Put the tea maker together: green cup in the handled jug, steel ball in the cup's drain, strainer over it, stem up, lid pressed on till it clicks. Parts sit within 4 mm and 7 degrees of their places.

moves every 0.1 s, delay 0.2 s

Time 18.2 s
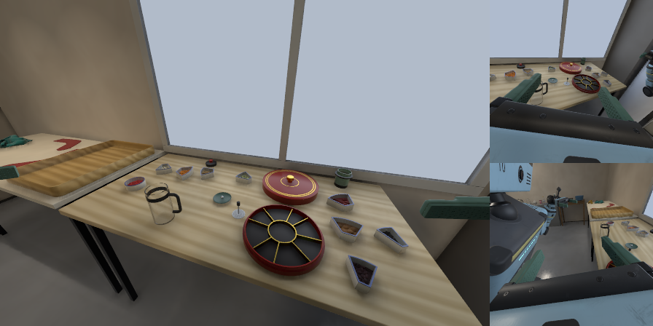C525 R547534271403514518517489598110e616596232 L412535301575514565565504424110e363593225

hold
R500498500e502496498 L500498500
R500492499e506488494 L500492499e501495503
R500484499e508479492 L500485499e502489505
R500478499e508473492 L500478499e501483506
R500474500501500500500e507470495 L500474500501500500500e499478507
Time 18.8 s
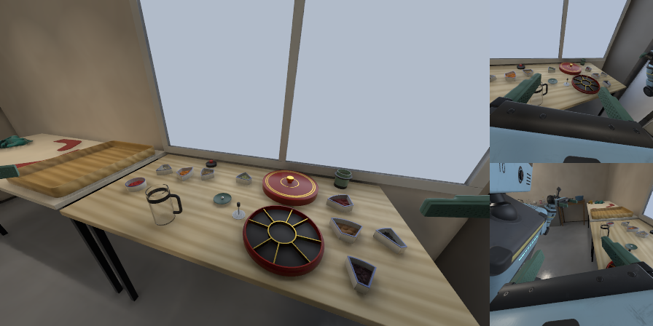C525 R547534272403514518517489598110e618594231 L412534301575513565565505424110e364594227

R500475500e506472496 L500475500e498478505
R500478500e504476496 L500478500e499480504
R500481500e502478496 L500480500e500482503
R500481500e502479496 L500481500e501482502
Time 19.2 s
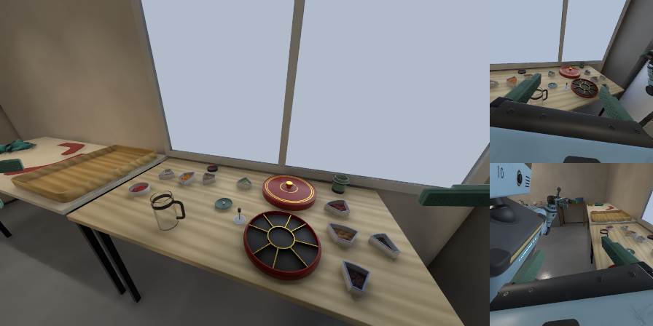C525 R548532274403514518517488598110e621591232 L412532303575513565565505424110e364594232

R500480500e502477496 L500481500e500481502
R500480500e503477496 L500480500e500481503
R500481500e502478496 L500481501e501482503
R500481501e502478495 L500481501e501482503
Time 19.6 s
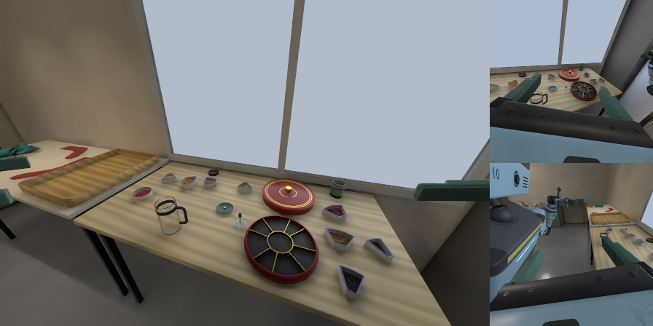C525 R548532276403514518517488598110e623590232 L413532306575513565565505424110e364594236

R500484501e502479493 L500484501499500500500e502484501
R500491501499500500500e501484490 L500491500e505489500
Re502492492 L500498501
hold
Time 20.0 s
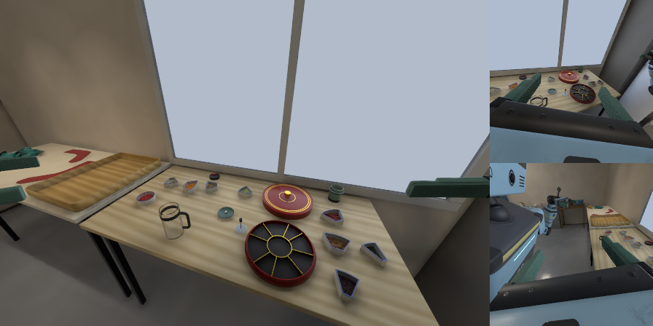C525 R549534279403514518517488598110e624590232 L413535309575513565565505424110e366597239

L500500500
hold
hold
hold
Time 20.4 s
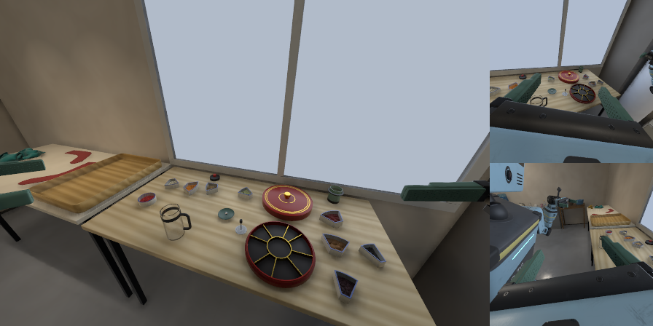C525 R549535280403514518517489598110e625590231 L413535309575513565565505424110e366597239

B504503499
B511508498
B518513497
B524517496
B530521495
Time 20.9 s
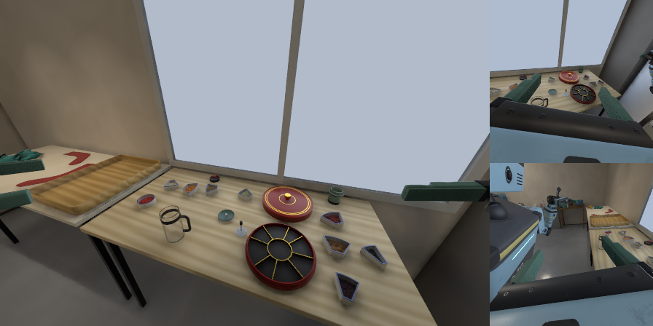C525 R549535280403514519517489598110e624590232 L413535309575513565565505424110e366597239

B535525494
B540528493
B544531492
B547533492
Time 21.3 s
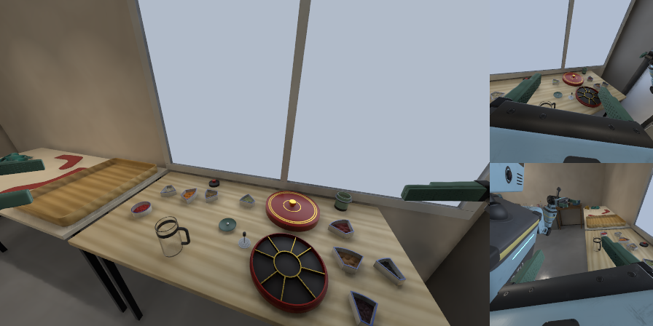C525 R549535280403514519517489598110e625590231 L413535309575513565565505424110e366597239

B549535492
B551536491
B552536491
B552536491
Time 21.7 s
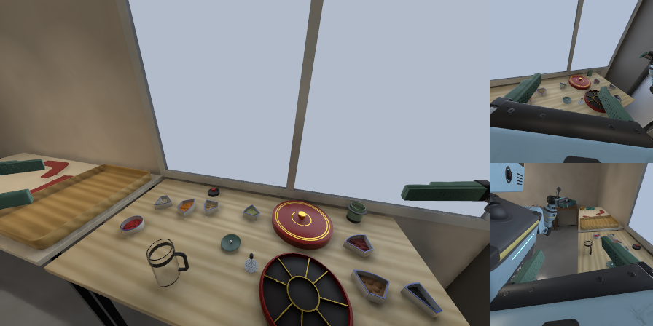C525 R549535280403514518517489598110e625590231 L413535309575513565565505424110e366597239

R501500500 B551536491
B549534491
B545532492
B541529493
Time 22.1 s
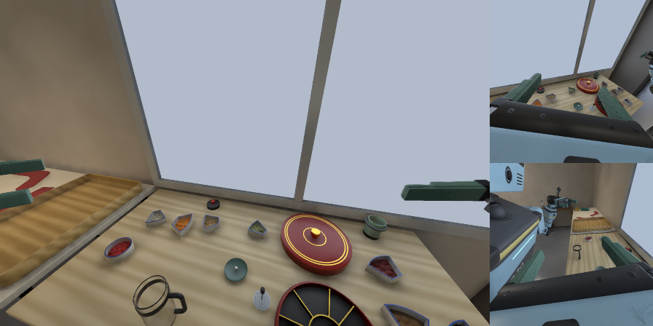C525 R549535280403514518517489598110e625590231 L414535309575513565565504424110e367597239

B537526494
B533523494
B527519495
B521515496
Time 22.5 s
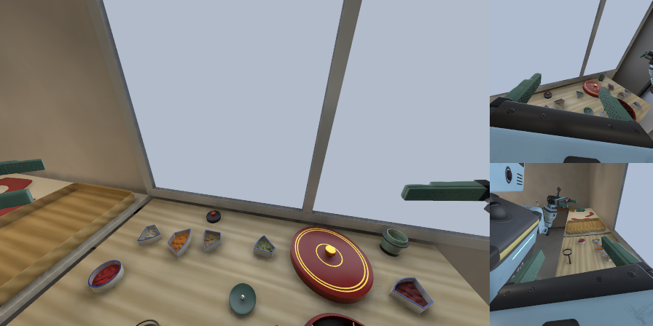C525 R549535280403514518517489598110e625590231 L414535309575513565565504424110e367597239

B515511497
B508506499
hold
hold
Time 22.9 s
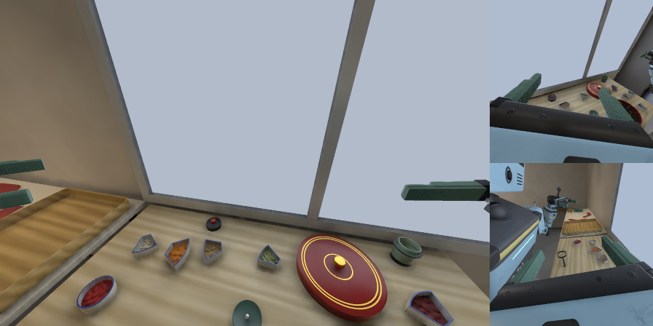C526 R549535280403514518517489598110e625590231 L414535309575513565565504424110e367597238

hold
hold
hold
R506505505499503500486 L504508507499499501460
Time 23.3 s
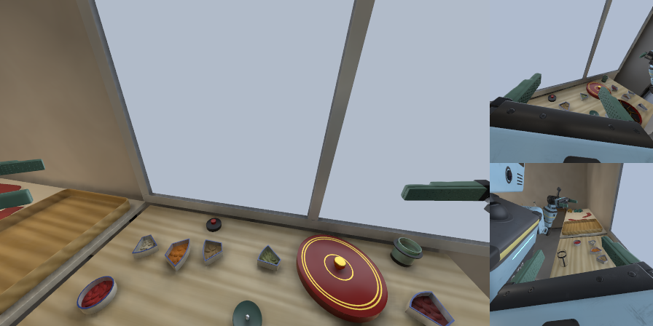C525 R549535280403514518517489598110e625590231 L413535309575513565565505424110e366597239

R513510510497507499500 L509517515497497502460
R521516517495512498500 L515527524495496502460
R526520523494515498500 L518535531494495503460
R528522524494516498500 L519538533494494504500
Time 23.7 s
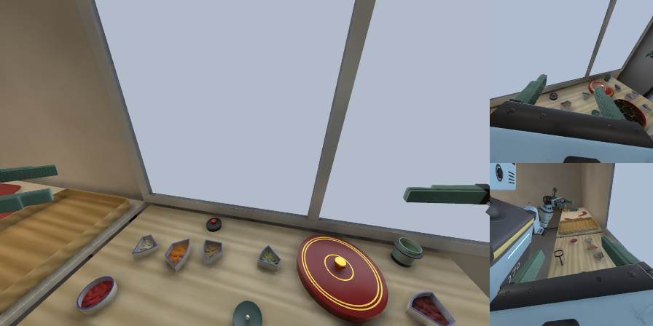C525 R554539284405517528527492596110e627590226 L417542315572518567568503426076e367597238

R529523525494517498500 L519539534494493504500
R530523524494517498500 L519539534494493504500
R531523524494517497500 L520539534494493504500
R531523524494517497500 L520538534494494504500
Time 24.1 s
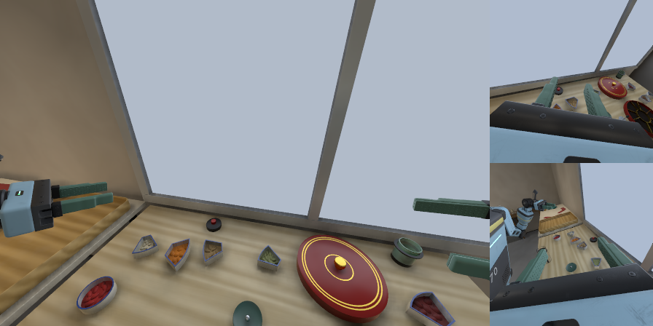C525 R567549294415523548549500587096e630590215 L426559330564528571574500433051e365595239

R530523524494517498500 L519538534493494504500
R530522524494517498500 L518537533493493503500
R530522523494516498500 L518537533494493503500e503490529
R530522522494516498500 L519537533494494504500e512503533
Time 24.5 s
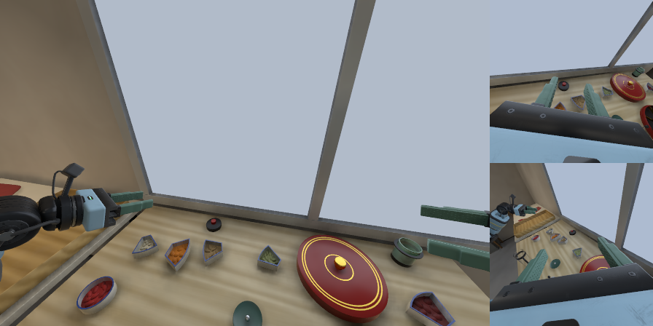C525 R581559305431531565570505571096e632588209 L434576345556539573580498440051e362587247

R531524523493517498500 L519538533494494504500
R532524523493517498500 L519539534493493504500
R531523522494517498500e500500502 L519539534493493504500
R531523522494517497500 L520538533494494503500
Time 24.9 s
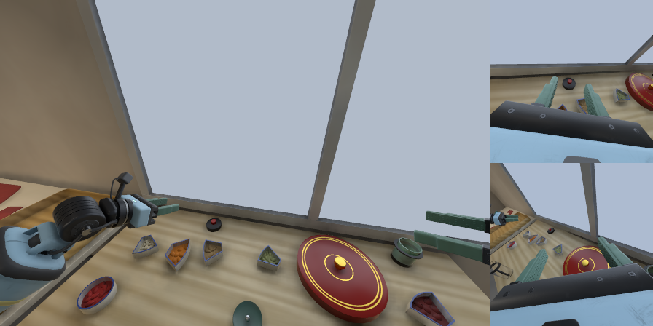C525 R594570315450540577585509551096e633586207 L443593359546549574585498448051e371592262

R531523522494517498500 L520538533494494503500
R532523521494517498500 L520539533493493504500
R532524521494517498500 L520539533493493504500
R532523521494517498500 L519538533494494504500
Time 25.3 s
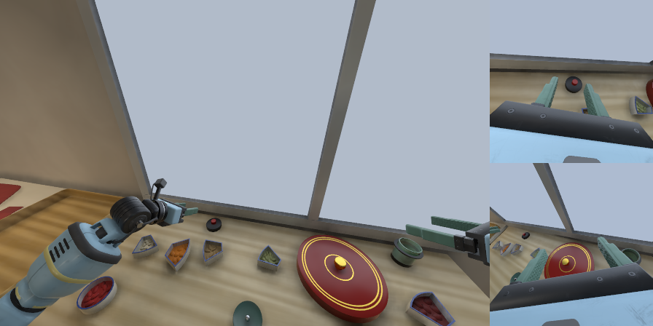C525 R608580324472549583596509527096e633586210 L451609374537558573590498456051e388602274

R532523521493517498500 L519537532494494504500
R532523520493517497500 L516530526495494503500
R532523520494517497500 L511522519496496502500
R531523519494516498500 L505512510498498501500
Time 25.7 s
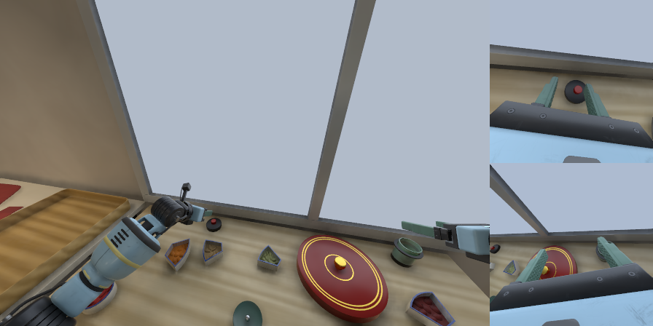C525 R623590333495558581600507501096e630588218 L459625387527566570593500464051e404605284

R531524519494516498500
R531529520494516498500
R528533521494515498500
R520532517496510498500
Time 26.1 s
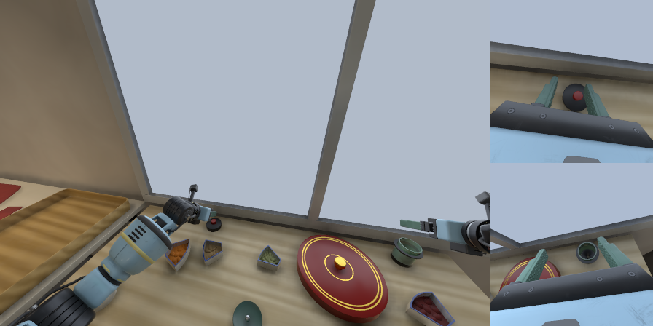C525 R637601342516565574597503476096e626590228 L461628389525567570594500466051e408605286

R510527512499505499500
R504516506
hold
hold
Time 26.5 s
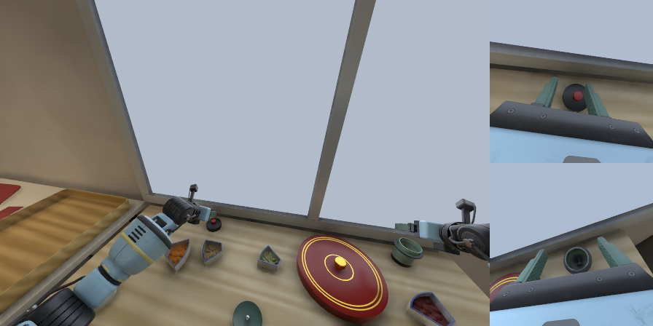C525 R642613347525567570594500467096e621593234 L461628389525567570594500466051e408605286

hold
hold
L500496491
L501492480499500500500
L501492469
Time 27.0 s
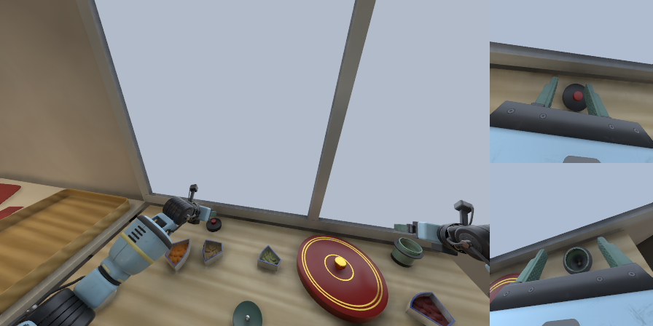C525 R642613347525567570594500467096e621593234 L461627388525567570594500466051e407605285

L502496465499500501500
L502507477
R500501500 L502516494
L502514501
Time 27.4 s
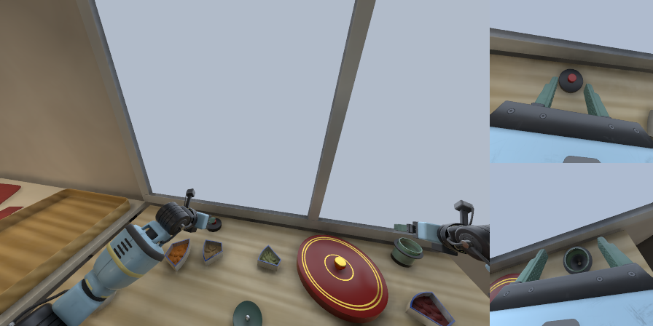C525 R642613347524567570594500467096e621593234 L461626376525568569594500466051e402608279

hold
hold
hold
hold
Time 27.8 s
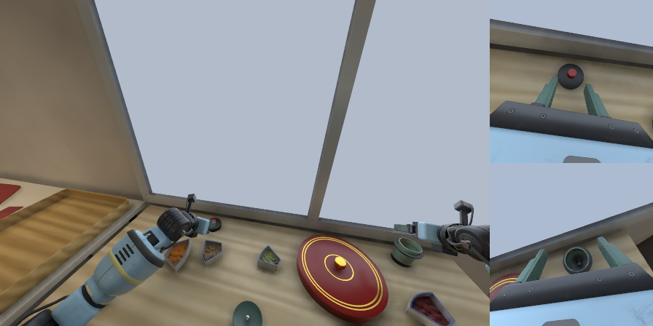C525 R642613347525567570594500467096e621593234 L462629376525568569594500466051e402609278

R498497492499500500500
R495495484
R493498478
R493505476
R496512486499500500500
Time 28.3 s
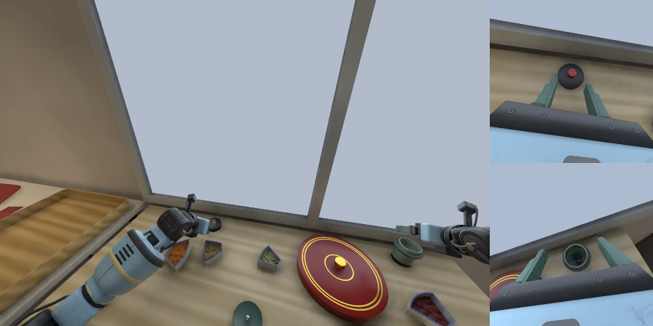C525 R641612343525567570594500467096e624593229 L462629376525568569594500466051e402609278

R499515499
R501511503
hold
R500500500
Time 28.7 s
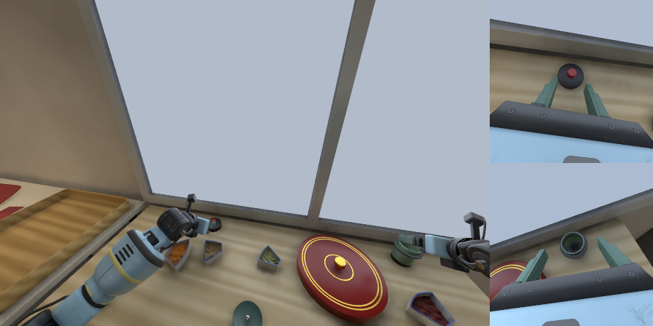C525 R639617338525568569594499467096e624595225 L462629376525568569594500466051e402609278

hold
hold
R502508506500500501486 L504505508499500500485
R504515512 L507510516
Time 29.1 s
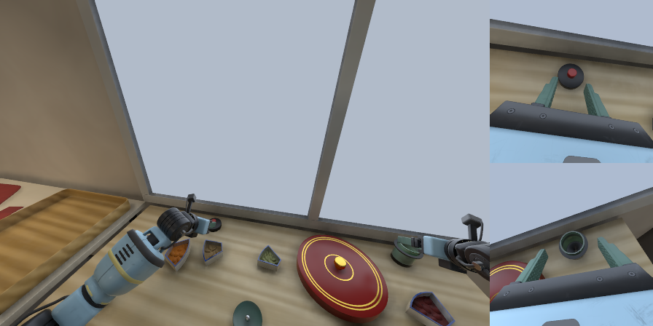C525 R639617338525568569594499467096e624595225 L462629376525568569594500466051e402609278

R505520515500500500500 L508513521
R506519515 L508513520
R505516512 L506511516
R503510509 L504509510
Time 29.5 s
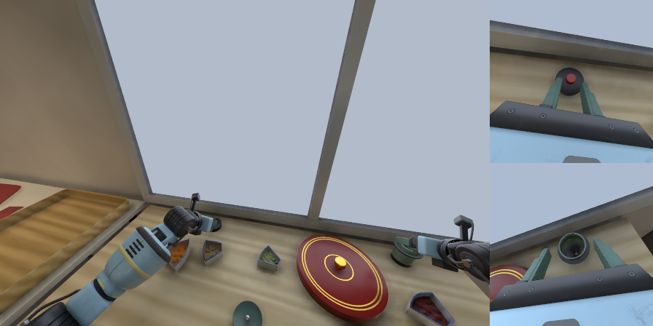C525 R641624343524568569594500467082e620597230 L464634383525569568594500466036e409608283

R502505505 L502505505
hold
L500500500
hold
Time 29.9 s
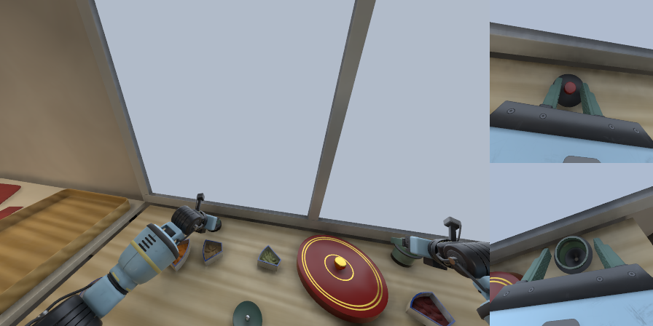C525 R642628347524568569594500467082e619597233 L466637387525569568594500466036e412608284

hold
hold
R500500500500500500470 L500500500500500500464
hold
hold
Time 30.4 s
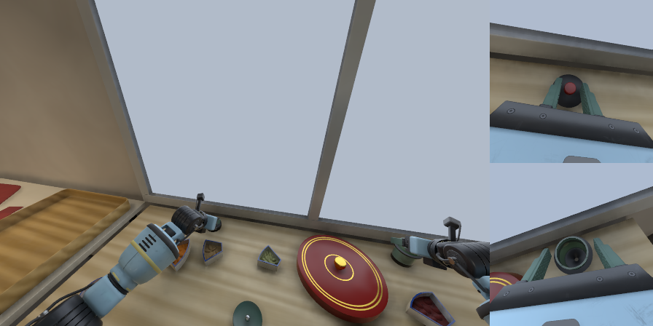C525 R642627347524568569594500467081e619597233 L466637387525569568594500466026e412608284

hold
hold
hold
R500500500500500500492
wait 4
R500486500500500500490 L500491500
R499471498 L499480500
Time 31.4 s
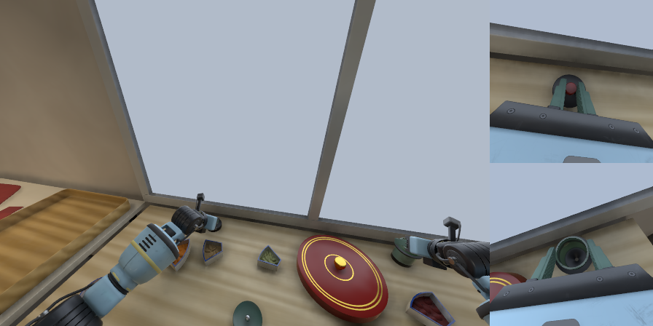C525 R642627347524568569594500467058e619597233 L466637387525569568594500466020e412608284

R496457493 L499468500
R491453485 L500463500
R485456474500499500500 L501466500
R481466467 L500476500
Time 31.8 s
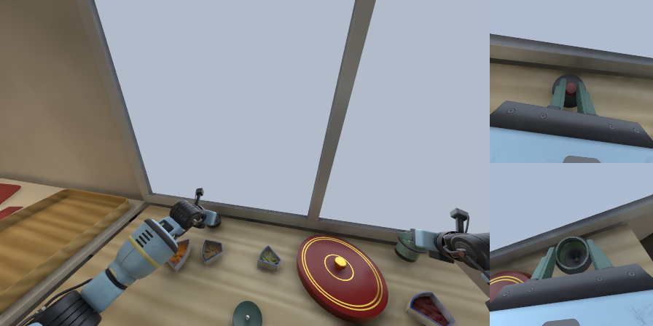C525 R641614344525568569594500467058e623593231 L466627387525569568594500466020e410605287

R481476468500499500500 L500487500
R484484475
R491493486499499500500
hold
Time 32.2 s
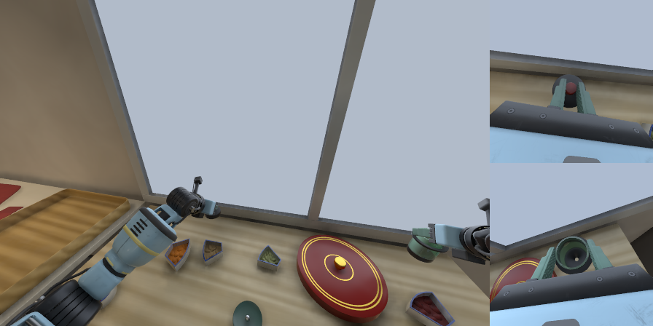C525 R634600332524567570595500468058e628590221 L466618387525569568594500466020e410603289

hold
hold
B499500500
B495503502
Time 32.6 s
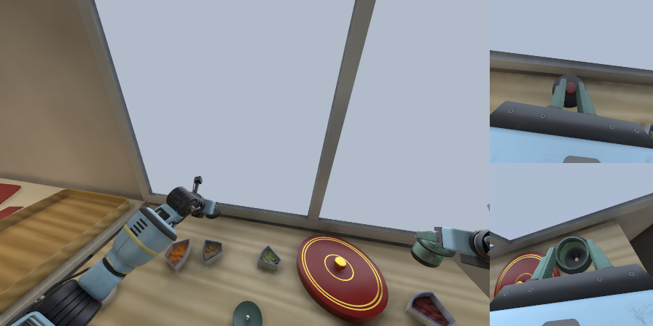C525 R632599329523568569595499468058e629589220 L466618387525569568594500466020e410603289

B486508504
B476514507
R498497497501500500500 B467520510
R498497498 B459524513
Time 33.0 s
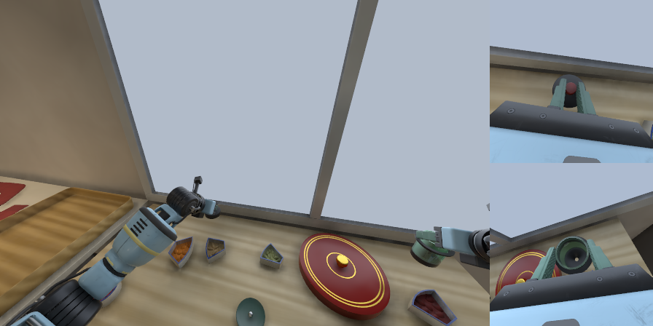C526 R632599329523568569595500469058e628589220 L466618386524569568594500466020e409602288

B453528515
B448531517
B445532517
B444533518
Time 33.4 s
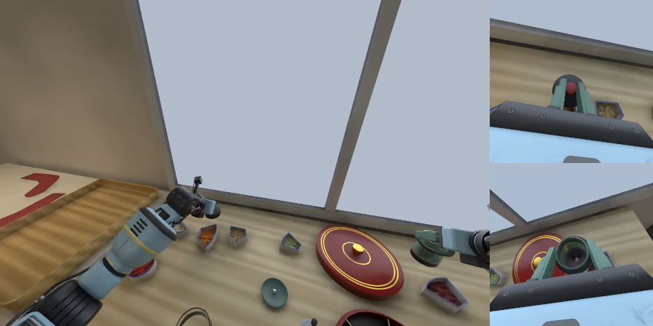C525 R632599329523568570595500469058e629590220 L466618386525569568594500466020e410603288

B445533518
B446532517
B450529515
B456525514
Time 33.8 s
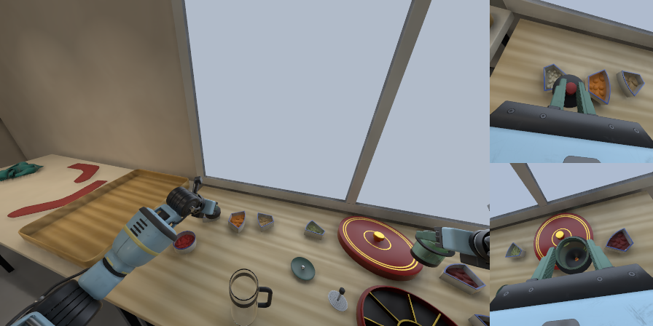C525 R632599329523568570595500468058e629590220 L466618387525569568594500466020e410603289

B464521512
B472517509
B481512506
B490506503
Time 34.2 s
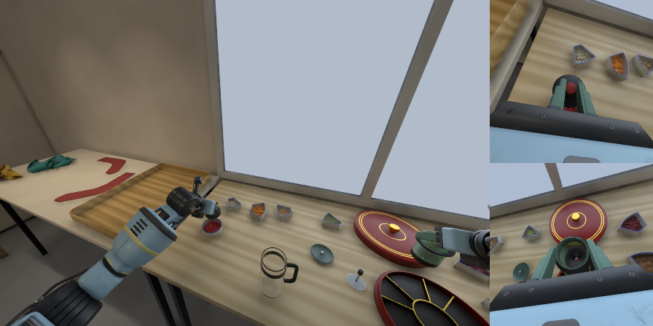C525 R632598330523568570595500468058e629590221 L466618387525569568594500466020e410603289

hold
hold
hold
hold
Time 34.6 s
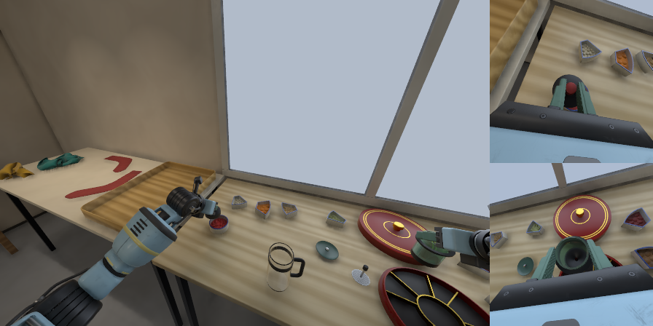C525 R632599329523568570595500468058e629590220 L466618387525569568594500466020e410603288

hold
hold
hold
R489499500500497500500
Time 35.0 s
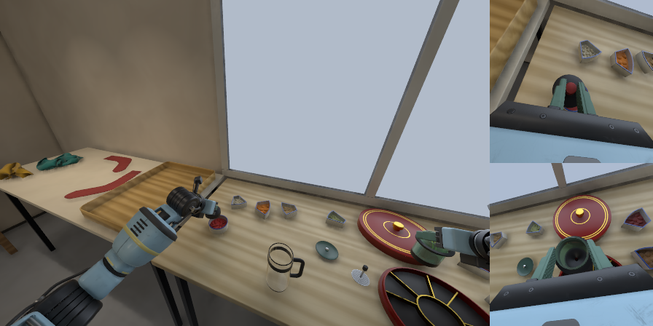C525 R632599329523568570595500468058e629590220 L466618387525569568594500466020e410603289

R477497499500494500500
R463496498500491500500
R454495498500488500500
R449495498500487500500
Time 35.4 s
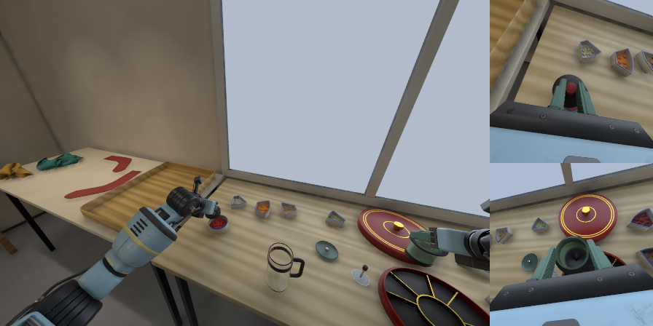C525 R623597329518568571597500476058e628590221 L466618387525569568594500466020e410603289

R447494498500487500500
R447494498500486500500
R447495498500486500500
R448495497500487500500
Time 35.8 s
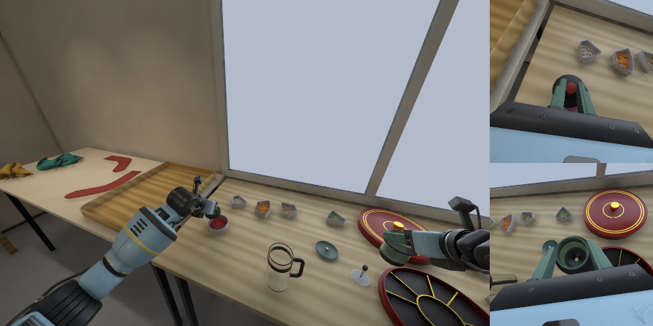C525 R600595328503568573600500496058e626592225 L466618387525569568594500466020e410603289

R448494497500487500500
R447494497500486500500
R447494497500486501500
R448495497499487500500
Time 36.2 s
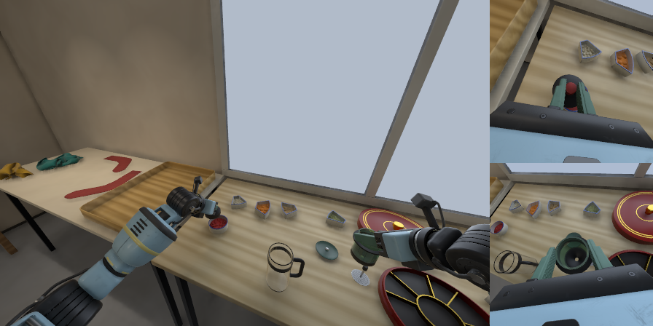C525 R577593327488568573599499516058e621595233 L466618387525569568594500466020e410603289

R451494497500487500500
R461495498500490500500
R473497498500493500500
R486498499500496500500
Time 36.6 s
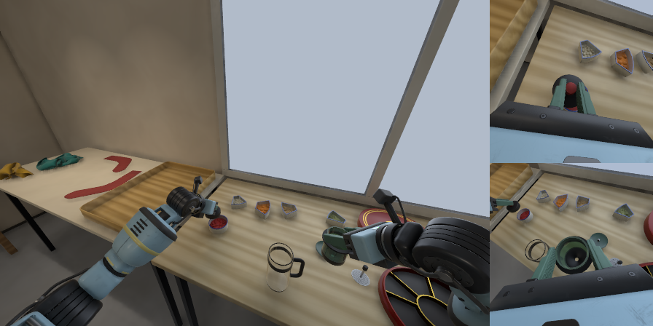C525 R556590326475568569594500534058e614596242 L466618387525569568594500466020e410603289

hold
R500500500
hold
hold
hold
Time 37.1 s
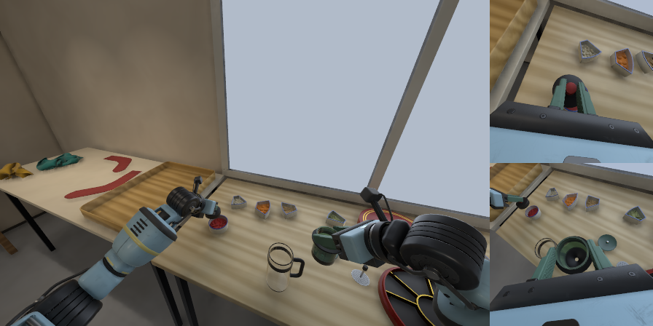C525 R553590326473568568593500537058e613596244 L466618387525569568594500466020e410603289

hold
R490501502
R478502504
R468501505
R463501506
R460502506
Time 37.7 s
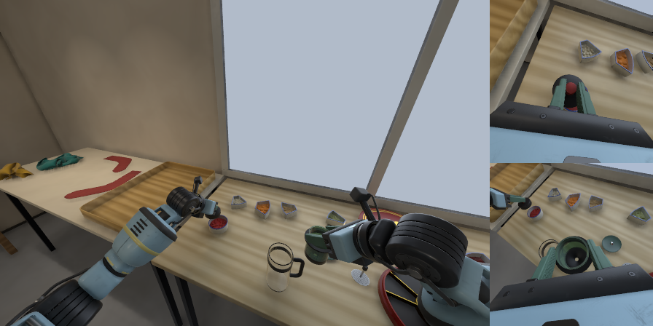C525 R544591327473568568593500537058e607597249 L466618387525569568594500466020e410603289

R461502506
R467505505500500501500
R476508504
R488510502
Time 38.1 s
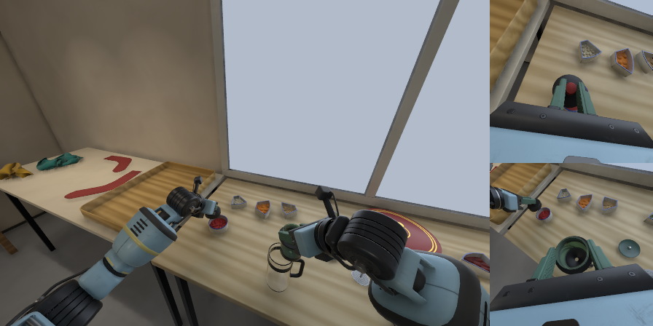C525 R528592330473568568593500537058e596598257 L466618387525569568594500466020e410603289

R496511500
hold
hold
R500500500
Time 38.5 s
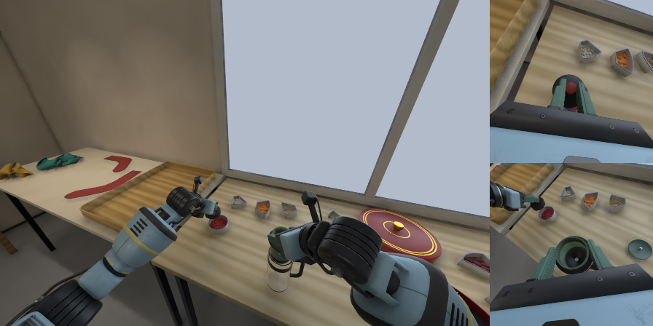C525 R525596330473568568593500537058e593600257 L466618387525569568594500466020e410603289

hold
R500502500
R500509500
R501518500
R501524500
R500525500
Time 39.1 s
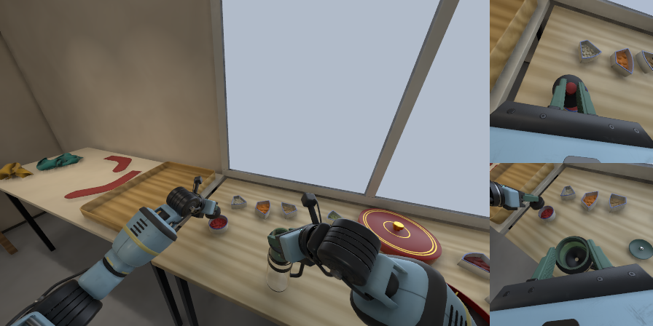C525 R525599330473568568593500537058e594602255 L466618387525569568594500466020e410603289

R499520500
R500514500
hold
R500502500
